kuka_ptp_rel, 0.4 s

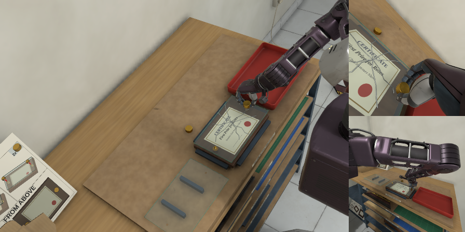R joints 99 67 -137 123 -157 45 -91, 435 -254 75, 0 0 -100, 100 4 0, 23, tips 12 21 105, 19 57 105, 6 58 105, -9 36 48, -19 35 43. Torso joints 755. Base. Camera 11 494 1089, 47 -43 -77, -79 -59 -15

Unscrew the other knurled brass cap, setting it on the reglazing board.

PTP_REL {A1 -5.62, A2 -13.48, A3 7.53, A4 -1.64, A5 15.63, A6 32.07, A7 37.93}
GRIP(33.4)
SET_thumb({thumb_x -0.2, thumb_y -4.4, thumb_z -0.1})
SET_index({index_x 0.4, index_y 2.0, index_z 0.3})
SET_middle({middle_x 0.0, middle_y 2.2, middle_z -0.1})
SET_ring({ring_x 0.1, ring_y -2.1, ring_z 4.3})
SET_little({little_x 0.0, little_y -1.4, little_z 3.0})
